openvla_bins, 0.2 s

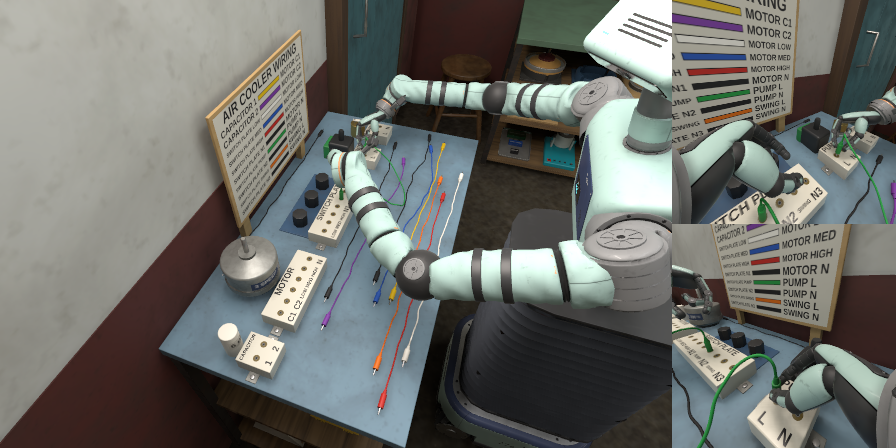R 93 -239 1242, -4 100 4, -100 -4 8, 0, tips 13 33 103, 14 52 105, 6 37 53. L 37 -164 1074, 45 4 89, 80 43 -42, 12, tips 13 -22 104, 13 -57 105, 5 -37 63. Base. Camera 1581, -2 -68 -74

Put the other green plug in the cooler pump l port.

128 129 129 128 128 128 0 128 128 128 128 128 128 128 128 128 128 128 128 128 128 128 39 128 128 128 128 128 128 128 128 128 128 128 128
